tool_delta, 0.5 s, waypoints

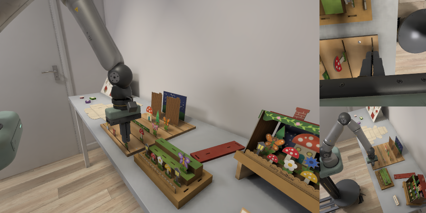R -125 272 475, 0 100 0, -80 0 -60, 2. Base. Camera 315, 0 30 95, 100 1 0

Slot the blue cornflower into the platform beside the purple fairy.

R526493440500500500498 B500500500
